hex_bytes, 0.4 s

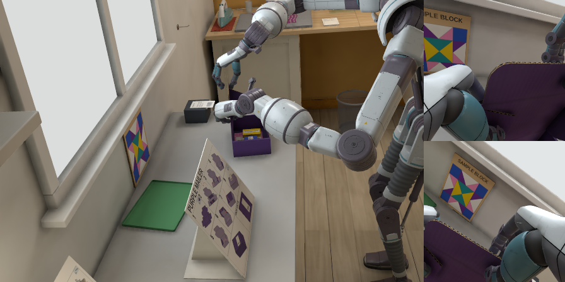R -33 845 2016, -15 99 0, -99 -15 0, 18, tips 21 39 153, 29 78 154, 6 76 154. L -37 950 1914, 6 73 68, 100 0 -9, 3, tips 21 -36 153, 30 -60 154, 6 -60 153. Base. Camera 1941, -6 48 87, 99 11 0

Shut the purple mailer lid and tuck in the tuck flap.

800800800800800800E9F7FE7EA7F58007C28018007B5801800800800800800800FFF8008008007FE7EB7FC800800800800800800
